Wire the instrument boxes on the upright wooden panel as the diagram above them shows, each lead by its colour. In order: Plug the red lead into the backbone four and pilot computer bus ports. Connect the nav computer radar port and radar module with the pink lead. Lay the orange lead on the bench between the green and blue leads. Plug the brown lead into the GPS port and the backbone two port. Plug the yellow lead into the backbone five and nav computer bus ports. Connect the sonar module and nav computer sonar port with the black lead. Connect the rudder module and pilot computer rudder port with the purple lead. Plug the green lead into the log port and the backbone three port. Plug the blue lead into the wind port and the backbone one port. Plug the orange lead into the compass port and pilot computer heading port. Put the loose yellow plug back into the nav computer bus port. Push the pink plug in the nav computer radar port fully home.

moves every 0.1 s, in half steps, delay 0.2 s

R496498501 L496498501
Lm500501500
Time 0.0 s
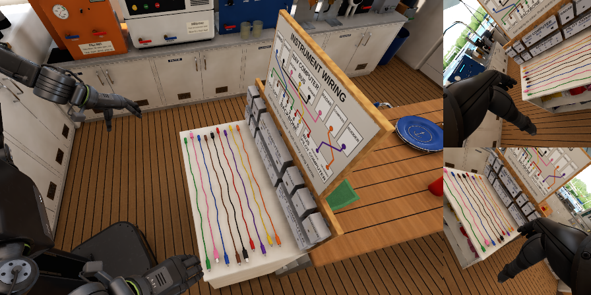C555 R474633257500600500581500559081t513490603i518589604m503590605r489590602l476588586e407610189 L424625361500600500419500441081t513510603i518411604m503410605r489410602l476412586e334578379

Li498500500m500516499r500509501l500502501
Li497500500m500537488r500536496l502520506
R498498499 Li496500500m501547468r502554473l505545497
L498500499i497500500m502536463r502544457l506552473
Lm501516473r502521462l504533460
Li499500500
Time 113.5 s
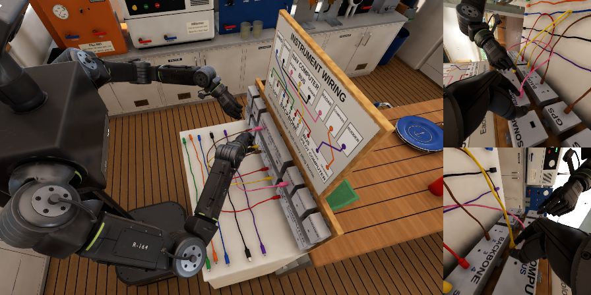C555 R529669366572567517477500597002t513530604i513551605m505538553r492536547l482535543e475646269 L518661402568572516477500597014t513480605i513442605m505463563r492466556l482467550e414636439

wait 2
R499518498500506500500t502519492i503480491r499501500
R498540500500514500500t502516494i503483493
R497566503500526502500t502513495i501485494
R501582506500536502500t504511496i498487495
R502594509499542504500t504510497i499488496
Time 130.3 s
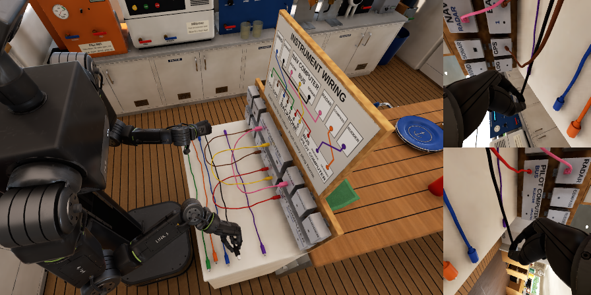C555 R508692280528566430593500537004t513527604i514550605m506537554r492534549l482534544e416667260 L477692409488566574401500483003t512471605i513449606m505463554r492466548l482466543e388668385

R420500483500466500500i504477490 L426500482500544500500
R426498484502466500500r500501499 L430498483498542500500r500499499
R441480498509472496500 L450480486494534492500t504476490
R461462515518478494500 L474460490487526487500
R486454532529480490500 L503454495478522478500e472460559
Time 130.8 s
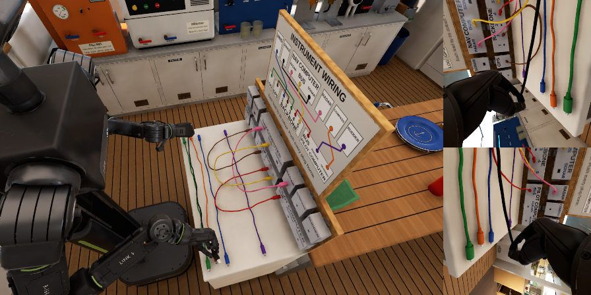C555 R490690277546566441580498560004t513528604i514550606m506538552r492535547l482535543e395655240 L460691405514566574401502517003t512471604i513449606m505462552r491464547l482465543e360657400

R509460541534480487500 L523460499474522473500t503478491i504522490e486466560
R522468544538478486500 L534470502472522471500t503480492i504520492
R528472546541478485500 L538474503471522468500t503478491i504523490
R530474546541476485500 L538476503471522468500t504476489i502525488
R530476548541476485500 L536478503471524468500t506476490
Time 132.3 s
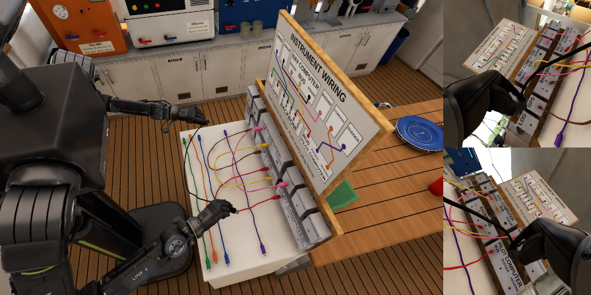C555 R507674310575559530536426557004t513528604i514550606m506538552r492536547l482535543e408658239 L484675404580560506443574535004t514472605i513448606m505462552r492464547l482465542e363652415

R547490563540478487500t503519493i502480491r500501499 L557490510470522470500
R548492565540478487500t504521492i503478490 L559490510470524470500
R552492568538478486500t504522491i502476489 L565490513472524471500
R553494570539476485500i500476488 L569492514472524471500
R557494571539476485500t504519492i502480491 L574494516472522471500t500487496
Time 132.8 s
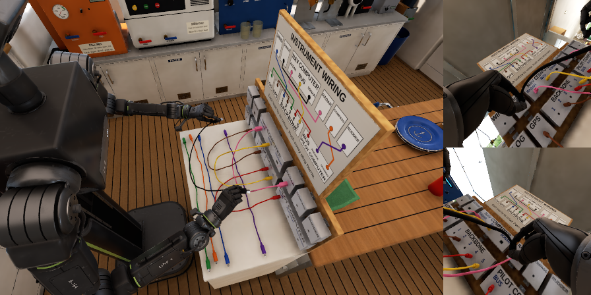C555 R517672325572538557519409537004t513528604i514550606m506538552r492536547l482535543e421664251 L496672405590539480467591525004t514472605i513448606m505462552r492464547l482465542e379658414

R558496569540476487500t503517493i503483493 L576496516470522470500
R560498568540478487500t501510497i500490497 L580496519470522470500
R557500563538478486500i499489496 L577498520472522471500t500486495i502514495
R548500548531482489500i501490497 L564498517477518476500t501484494i503516494
R533500533523486491500t501513496i502487496 L543498510484514482500t501482493i503518493
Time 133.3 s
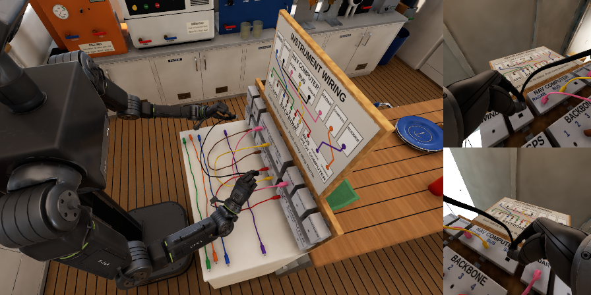C555 R528670339565514575506401513005t515527604i513550606m506538552r492536546l482535543e437666266 L511671408591514461489599509004t513472605i513448606m505462552r492464547l482465542e401661413

R517498514513492497500t501511497i502490497 L520498503t502479492i504520492
Lt502477491i504522491
Ri502489496 L499498498500500500500t501484494i500516494
Lt504489496i495513495
Lt508489497i500513496
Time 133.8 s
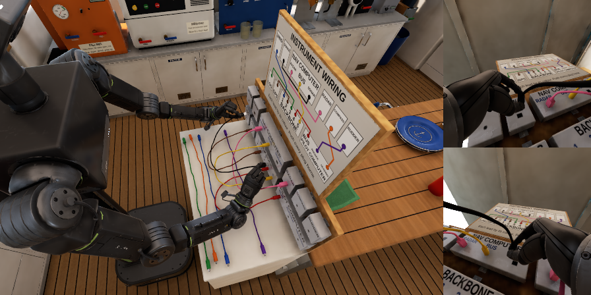C555 R534670345559500581501400500005t515527604i514550606m506538552r492536546l482535543e451662278 L519670410588500453500600500002t509470604i515448606m505462552r492464547l482465542e422657411

Li502512496
Lt504487496
hold
R497498497
hold
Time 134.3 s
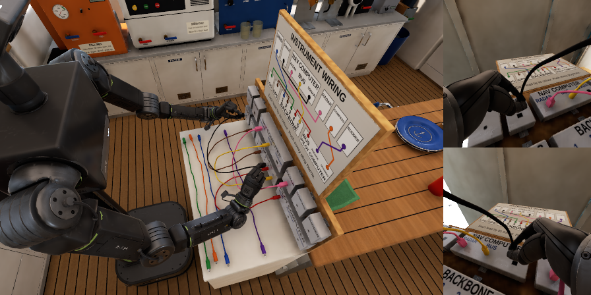C555 R534670345559500581501400500005t515526604i513550606m506538552r492536546l482535543e451662278 L519670410588501453499600500004t515472605i513448606m505462552r492464547l482465542e422657411

Rt500511496 Lt500487495
hold
hold
R499498498
hold
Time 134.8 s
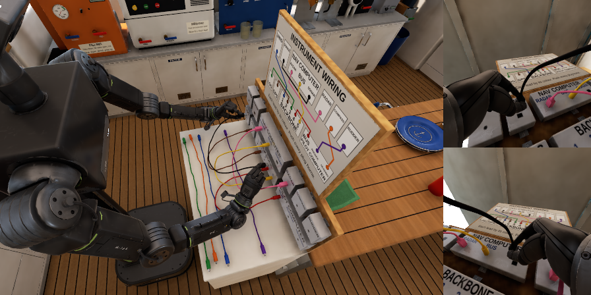C555 R534670345559500581501400500005t514526604i513550606m506538552r492536546l482535543e451662278 L519670410588501453499600500004t514472604i513448606m505462552r492464547l482465542e422657411

Re498512501 Le496512499
Re495524497 L498496500e487524501
R498498500e492536492 Lt500488496e480536506
Re491542487 Le477542509
Re491548486 Le477546511
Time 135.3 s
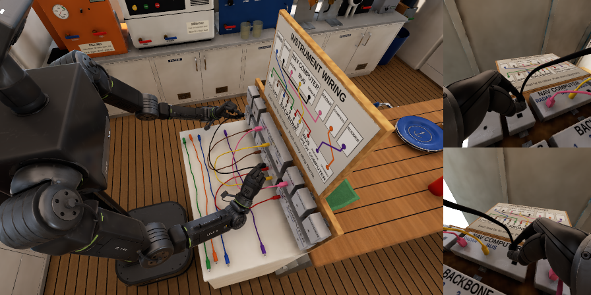C555 R534670345559501581501400500005t514526604i513550606m506538552r492536546l482535543e450666277 L519670410588501453499600500004t514472604i513448606m505462552r492464547l482465542e420660411

Re491552486 Le476550513
Re494554484 Le478552513
Re495554485 Le480552514
Re497552485 Le483550512
Rt499511497e499550487 Le485548511
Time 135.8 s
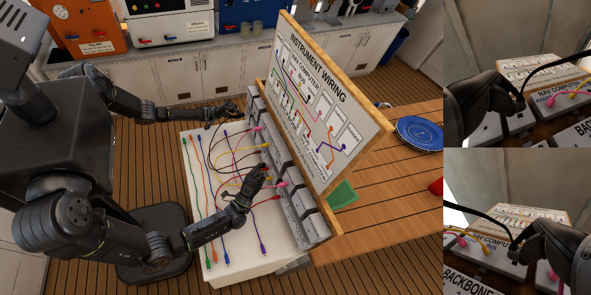C555 R534670345559501581501400500005t514526604i513550606m506538552r492536546l482535543e448676274 L519670410588501453499600500004t513472604i513448606m505462552r492464547l482465542e414671414

Re500546490 L497498497e489544512
Re502540492 Le491538510
Re501532494 L499500498e496530509
Re503524497 Le499524506
R497500497t502512497
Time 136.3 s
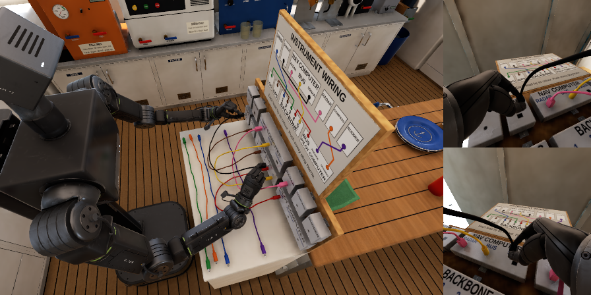C555 R534670345559501581501400500005t512526604i513550606m506538552r492536546l482535543e447686271 L519670410588501453499600500004t513472604i513448606m505462552r492464547l482465542e411680416

hold
hold
R498500500500500498500
hold
hold
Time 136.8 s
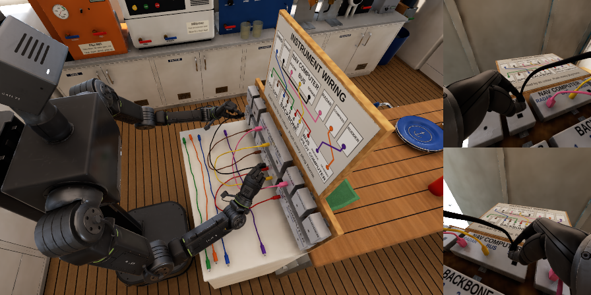C555 R534670344559500581501400500005t512527604i513550606m506538552r492536546l482535543e447688270 L519670410588501453499600500004t513472604i513448606m505462552r492464547l482465542e411681416

hold
R516498502503502503500 L516500502500500498500
R531500507507504504500 L534502506501502496500
R541500510509506504500t503512497i501490497 L544502506
R535502508507506504500 L537502507t499488496i502513496
R521500505 L522500503500500498500t500485495i503515495
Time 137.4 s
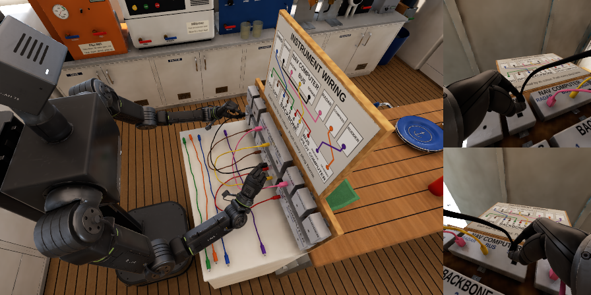C555 R537670345560499580502400497005t512527604i513550606m506538552r492536546l482535543e450687274 L522671411588499453501600500004t513472604i513448606m505462552r492464547l482465542e417680416

Lt500488496i502513496
L500498498
Lt502488497
hold
hold
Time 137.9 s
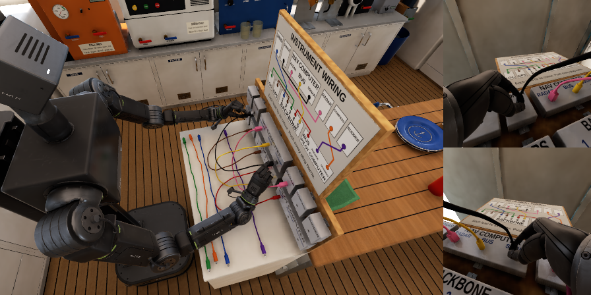C555 R541670346562498579503400495005t513527605i513551606m506538552r492536546l482535543e451686277 L526671411588498453502600500004t511471604i513448606m505462552r492464547l482465542e421679415

hold
hold
L497498497t503487496
hold
hold
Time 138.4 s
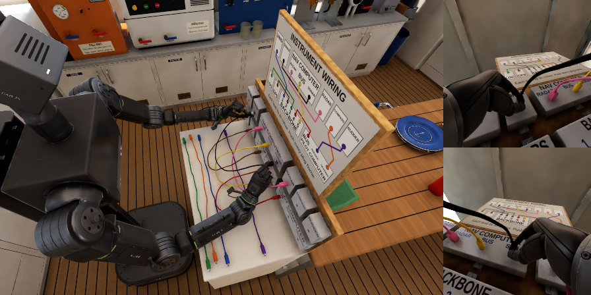C555 R541670346562498579503400495005t513527605i513551606m506538552r492536546l482535543e451686277 L526671411588498453502600500004t511472605i513448606m505462552r492464547l482465542e421679415

hold
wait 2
R500498498t501511496i502489496 L502496499496500501500
R502496499502498499500 L504496499492500500500
R504494499 L508494500
R504494501 L508496500
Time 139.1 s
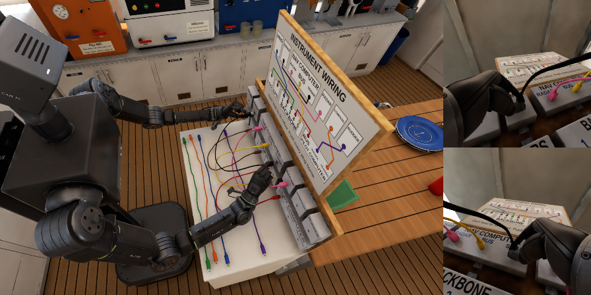C555 R541670346562498579503400495005t513527604i513551606m506538552r492536546l482535543e452686277 L527671411588498453502600499004t512472605i513448606m505462552r492464547l482465542e421679415

R506496501 L508496500
R508498502 L508498500500498500500
R508498500t501512496i502488496
Rt500515495i502486495
Rt500517494i503484494 Lt502484494i503514495
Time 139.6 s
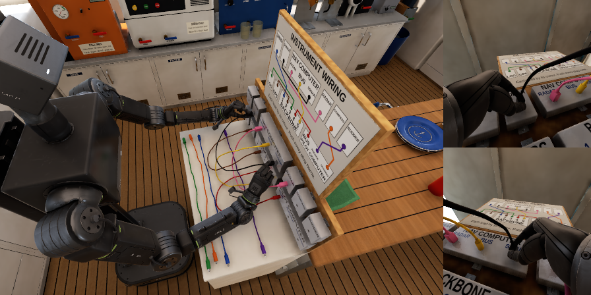C555 R542670347561496579502400494005t514527604i513550605m506538552r492536546l482535543e453685278 L528670412588497453502600497004t513472605i513448606m505462552r492464547l482465542e423678414

Rt500519493i503482493 Lt502482493i503517494
Rt500521491i503479491 Lt502480492i503519492
Rt500523490i501477489 Lt502479491i503522491
R502500499 Lt502476489i504525489
R495500497
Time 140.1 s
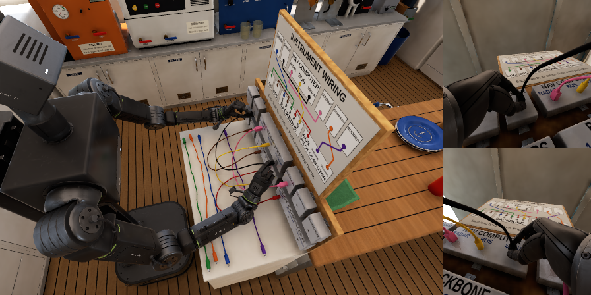C555 R543670347561496579502400494004t515528604i515550606m506538552r492536546l482535543e454685278 L529670412588497453502600497003t514471604i513448606m505462552r492464547l482465542e423678414

R487498495t500522491
R485498494
Rt504519493i501480492 L500498500
Rt506512496i499487495
Rt507509497i500489496
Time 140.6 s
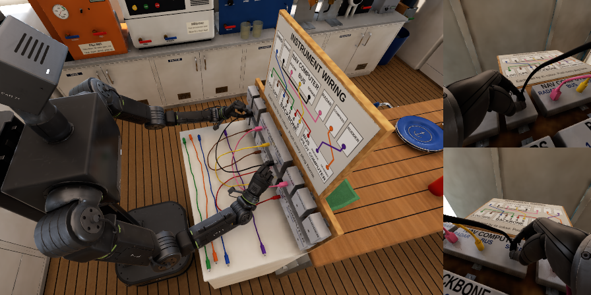C555 R541670346561497579503400494003t509529603i516550606m506538552r492536546l482535543e452686277 L529670412588497453502600497003t514470604i515448606m505462552r492464547l482465542e423678414

Rt505510497
Rt502511497i502489497 L500498498
Rt500511497i502490497
hold
hold
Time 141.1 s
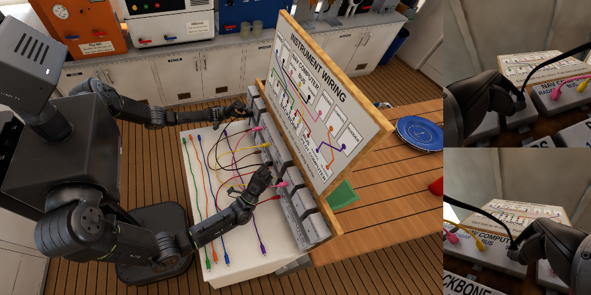C555 R541670346561497579502400494005t514527604i513551606m506538552r492536546l482535543e452686277 L529670412588497453502600497003t514470604i515448606m505462552r492464547l482465542e423678414

R502498500500496498500
R506496501499490498500
R508494502
R508494500
R508496500
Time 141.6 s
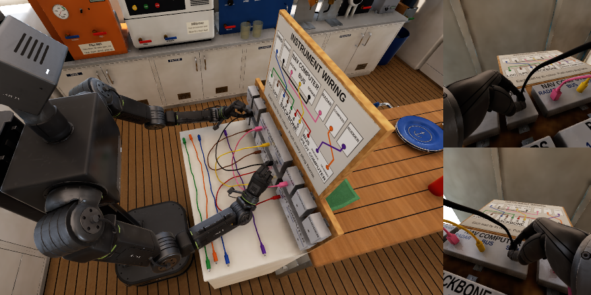C555 R541670347559496580502400494005t514527604i514551606m506538552r492536546l482535543e453685277 L529670412588497453502600497003t514470604i515448606m505462552r492464547l482465542e423678414

R510498500500498500500t501512496i502488495
Rt501514495i502485494
Rt501517494i502484494
Rt501519493i502482493
Rt501521492i503480492
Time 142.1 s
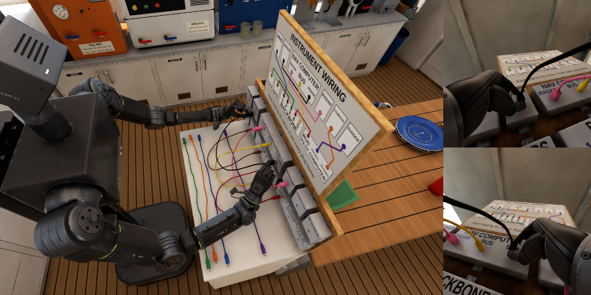C555 R543669347557496582502400494005t514527604i514550605m506538552r492536546l482535543e456684277 L529670412588497453502600497003t514470604i515448606m505462552r492464547l482465542e423678414

Rt501523491i504478490
Rt502527488i505474487 Lt503473487i504529485
R504504499t503531484i505470483 Lt503469484i505533482
R505508497 L502500500t504468483i506533481
R509508498i506469482 L506502501
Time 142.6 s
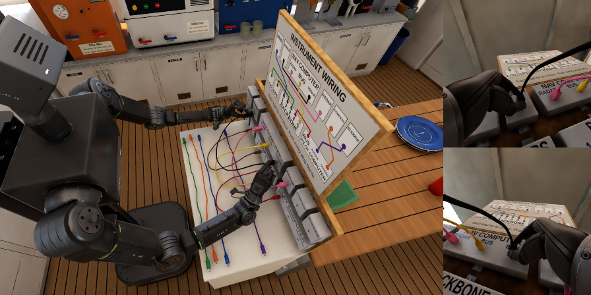C555 R543669347557496582502400494004t514528604i514550606m506538552r492536546l482535543e456684277 L529670412588497453502600497003t514470604i514448606m505462552r492464547l482465542e423678414

R512506501 L512504503
R518506504 L516506502
R521508505 L520508503
R523508506 L522510503
R526508504 L524510504
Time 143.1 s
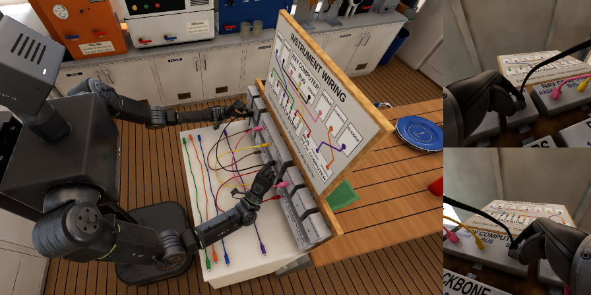C555 R544670347557496582501400494003t513528604i513550606m506538552r492536546l482535543e457683278 L529670412588496453502600497002t514470604i513448606m505462552r492464547l482465542e425678414

R528508505 L528508505
R530508505 L530510505
R530508505
R526508504 L524508502
R516504502 L515504499
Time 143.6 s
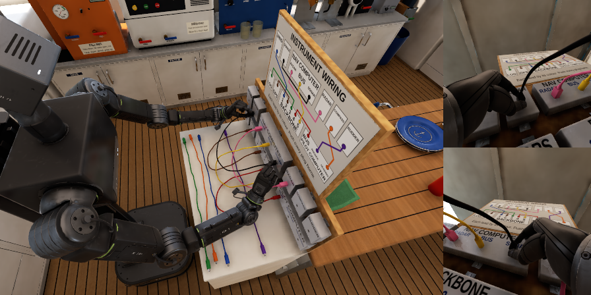C555 R545671347558495582500400494003t514529604i514550606m506538552r492536546l482535543e459682280 L531671413588496453503600497002t516470604i513448606m505462552r492464547l482465542e429676413

R504500501 L507500498
R500500500 L503500497
R502500500 L505500497
hold
hold
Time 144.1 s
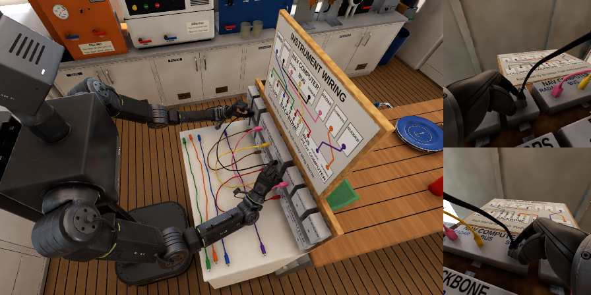C555 R546670348557496582501400494003t514529604i513551606m506538552r492536546l482535543e459682279 L531671413588496453502600497002t517469604i513448606m505462552r492464547l482465542e427677414

L502498499t500476489i505527488
L500498498500500500500t500491497i502510497
L499498498t500501500i500499500
L499498498t500501500
L495496495t500501500i499498500
L489496493t500501500i499498500
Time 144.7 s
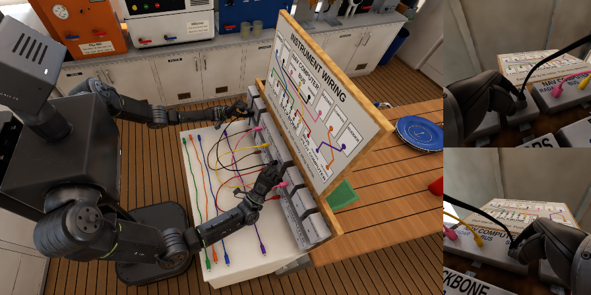C555 R546670348557496582501400494003t514529604i513551606m506538552r492536546l482535543e459682278 L531671413588497453502600497005t516471604i513446606m505462552r492464547l482465542e426677414

Lt500505500i500495500m500500501r500501501l500500501
Lt498506499i500497499m500503503
Lt497505500i500499499m500501504r500501505l500501503
Lm500501506r500501504l501503504
Lm500500505l501502505
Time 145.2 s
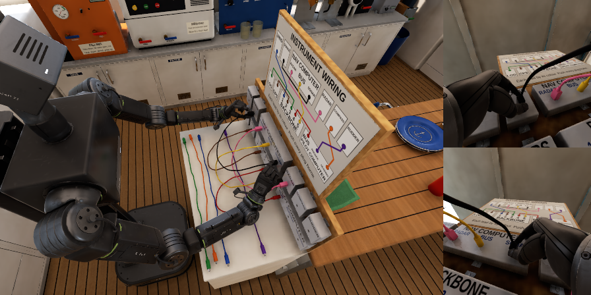C555 R546670348557496582501400494003t514529604i513551606m506538552r492536546l482535543e459682278 L529670412588496453502600497012t515477604i513442606m505464554r492465548l482465543e424678414

Lt499500500m500500503r500500504
Lm500500502r500500504
Lm500500502l500500501
L500500500l500500501
Lm500500502
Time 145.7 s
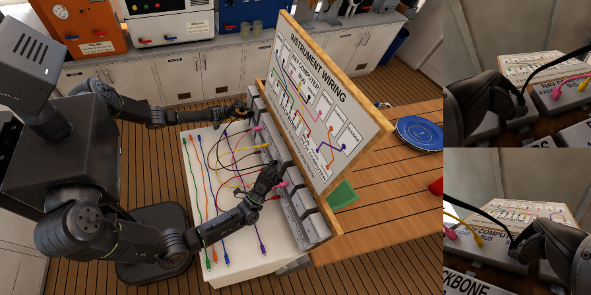C555 R546670348557496582501400494003t514529604i513551606m506538552r492536546l482535543e459682278 L529670412588496453502600497013t513479604i512442605m505464559r492466554l482468549e424678414

hold
Lm500499501
Lm500499501
hold
Lt500496500i500505500
hold
Lt500496500i501505500
Lt500496500i501505500
Li501505500
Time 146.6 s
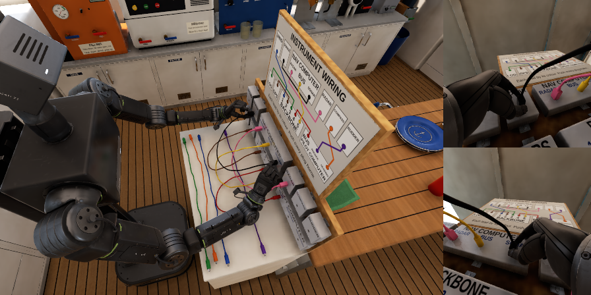C555 R546670348557496582501400494003t514529604i513551606m506538552r492536546l482535543e459682278 L529670412588496453502600497009t513476604i513445605m505464562r492466555l482468550e425678414

L500500498t500496500i499500500
Lt500493498i501508497
Lt502479492i504522490m500500498r500500498l500499499
Lt504468483i507534480m500500497l501500498
Lt505466480i508535478r500500497
L500498498t505465480i508535478m500500497l501500498
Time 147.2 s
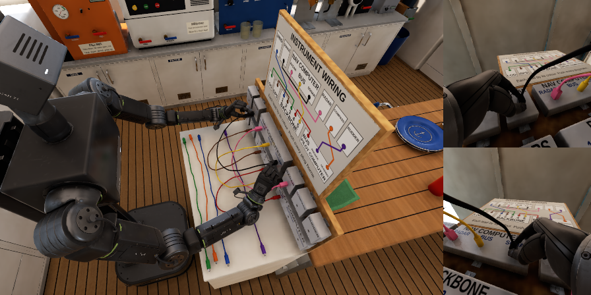C555 R546670348557496582501400494003t514529604i513551606m506538552r492536546l482535543e459682278 L529671412588496453502600497003t513472604i513449605m505463561r492466554l482467549e425678414

L500498498500500502500r500500498l501500498
L502498499t505467481m500500497r500500498
L506500499r500500498l500500498
L508502500
L512504501t504467481m500500498r500500498l500500498
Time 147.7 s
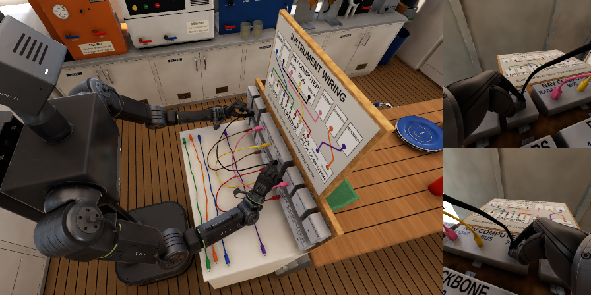C555 R546670348557496582501400494003t514529604i513551606m506538552r492536546l482535543e459682278 L530670412588497453502600497002t513471604i513449605m505463557r492466551l483467546e425678414

L516504500
L518506500
L520504501m500500498r500499498l500499499
L520504501
hold
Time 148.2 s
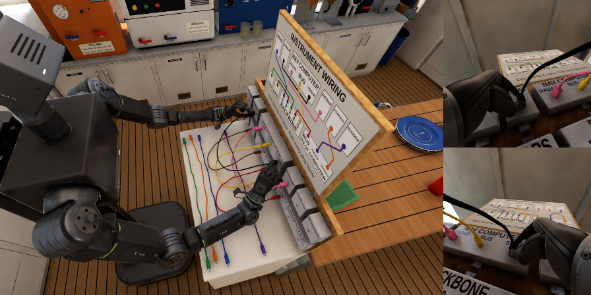C555 R546670348557496582501400494003t514529604i513551605m506538552r492536546l482535543e459682279 L531671413588496453502600497002t514470603i513448605m506463555r492466549l482467544e428677414

Rt504527487i506471485 L516504500
Rt503519492i504479490 L513502499
Rt503520492i504478490 L507500498m500499499r499499499l500499500
Rt503524490i505475488 L503498497
Rt503527488i505472486
Rt504530485i506470483 L505498497500500502500
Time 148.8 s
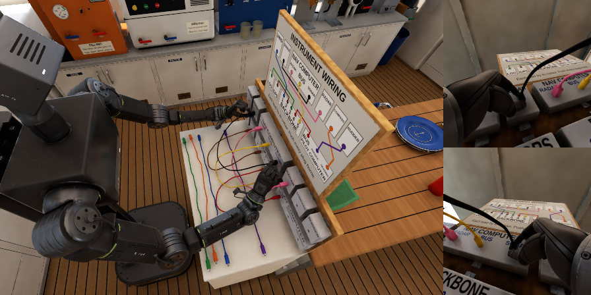C555 R546670348557496582501400494004t514528604i514551605m506538552r492536546l482535543e459682279 L531671413588497453502600497002t515470603i513448605m506463553r492465547l482466543e427677414

Rt504531484i506469482
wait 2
Rt502516494i503483493 Lt501482493i503520492
Rt500499500i499500500 Lt500501500i500501500
Ri499501500 Li500499500
Rt500498500i499501500 Lt500501500i500498500
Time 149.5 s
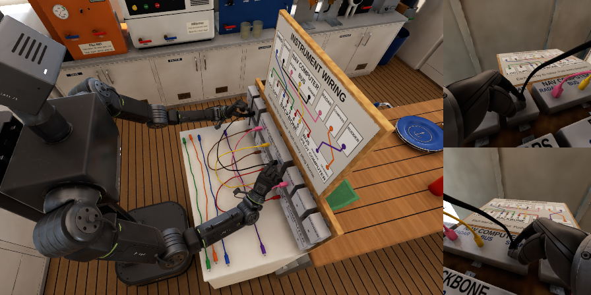C555 R546670347557496582502400494005t515528604i514552606m506538552r492536546l482535543e459682279 L531671413588497453501600497003t514471604i513448605m506462553r491465547l482465543e427677414

Rt500498500i500501500 L503500497t500501500i500498500
Rt500497500i500501499 Lt500502500i500498500
Rt499496500i499504499m500499504r500499503l500499503 Lt499505500i500496499m500501504r500500502l500500502
Rt499496500m500500505 Lt499505501i500497500m500502506r500501503l500501503
Rm500500505r500498506l501499505 Lt499504501i500499500m500501507r500501506l500502505
